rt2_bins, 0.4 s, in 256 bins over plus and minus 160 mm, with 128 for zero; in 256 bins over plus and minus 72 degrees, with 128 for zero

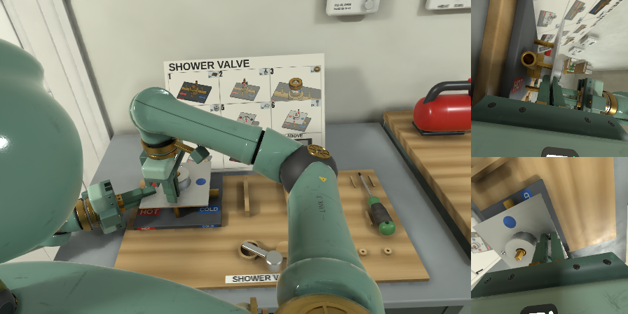R 499 -26 98, 1 0 -100, -98 18 -1, 8. L 529 33 76, 42 -91 0, 0 0 100, 4. Base. Camera -15 -179 599, 78 2 -62, -1 -100 -5

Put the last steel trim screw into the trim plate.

0 128 128 121 128 128 128 254 128 128 128 128 128 128 255 128 128 128
